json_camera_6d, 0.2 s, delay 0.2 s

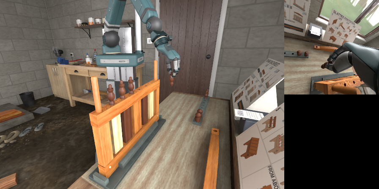R 143 -99 653, 9 87 48, 46 38 -80, 9, tips 16 34 124, 21 57 125, 3 59 126. Base. Camera 1199, -2 -94 -34
{"arm": {"position": [0.143, -0.099, 0.653], "rotation": [0.881, -0.297, 0.370, 0.464, 0.384, -0.798], "gripper": 0.009, "thumb": [0.016, 0.034, 0.124], "index": [0.021, 0.057, 0.125], "middle": [0.003, 0.059, 0.126]}, "base": [0.000, 0.000, 0.000]}

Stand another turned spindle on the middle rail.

{"arm": {"position": [0.045, -0.111, 0.565], "rotation": [0.939, -0.209, 0.274, 0.336, 0.373, -0.865], "gripper": 0.000, "thumb": [0.015, 0.046, 0.120], "index": [0.020, 0.051, 0.123], "middle": [0.004, 0.053, 0.123]}, "base": [0.000, 0.000, 0.000]}
